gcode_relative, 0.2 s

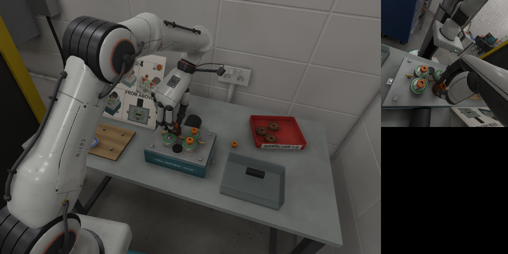R 542 -150 123, 0 1 -100, -87 49 0, 18, tips 22 45 177, 34 84 178, 8 84 178, -14 57 87, -30 57 78. Base. Camera -70 -294 699, 72 10 -68, 18 -98 4

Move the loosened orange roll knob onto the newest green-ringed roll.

G91 G1 X-0.1 Y0.0 Z0.9 A0.2 B-0.2 C24.0 S2.5
M100 (thumb) -0.3 3.6 -2.0
M100 (index) -0.3 -1.0 -0.7
M100 (middle) -0.5 -1.5 -1.2
M100 (ring) 0.2 1.0 -3.6
M100 (little) -0.7 0.9 -2.4
